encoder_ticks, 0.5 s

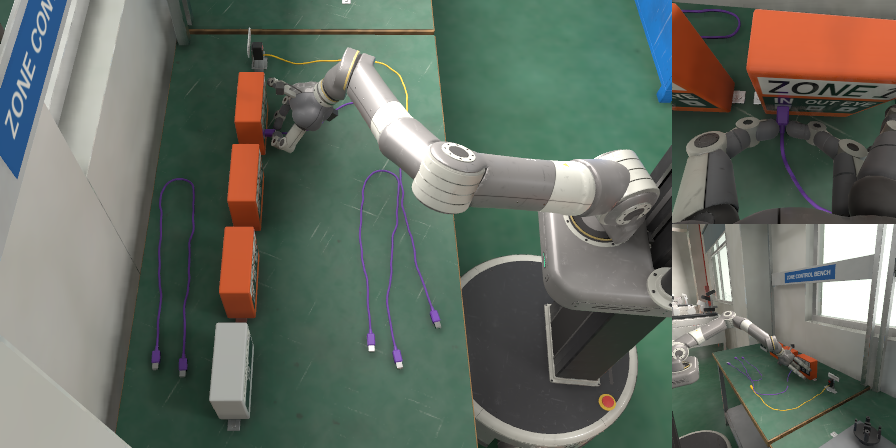R joints -22 67 -72 98 91 73 -21, 765 -220 902, 65 3 -76, 7 -100 2, 8, tips 0 -18 158, 30 126 155, 0 13 161, -30 126 155. Torso joints 703. Camera 547 765 2192, 4 -50 -87, -100 -8 1
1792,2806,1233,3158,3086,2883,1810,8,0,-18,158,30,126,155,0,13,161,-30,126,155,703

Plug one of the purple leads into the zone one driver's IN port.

1789,2811,1226,3164,3087,2893,1806,0,0,-4,150,30,126,156,0,-14,142,-30,126,156,703
